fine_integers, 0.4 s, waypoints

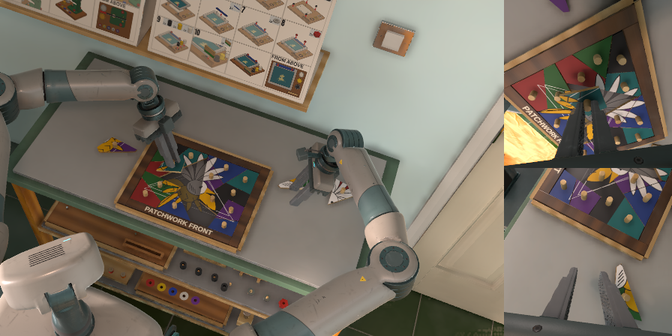R 666 -269 88, -10 29 -95, 94 33 0, 36. L 634 77 90, -12 -35 -93, 95 -31 -1, 12. Base. Camera -192 -312 1451, 54 11 -83, 34 -93 10
66644,-26924,8834,-16582,-23435,-2643,3618,63357,7724,9032,23342,17019,-4516,1166,0,0,0

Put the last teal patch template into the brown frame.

71994,-33683,7662,-18738,-23847,-1350,3617,58330,600,9040,29708,5479,-5821,48,-1,-5,-4
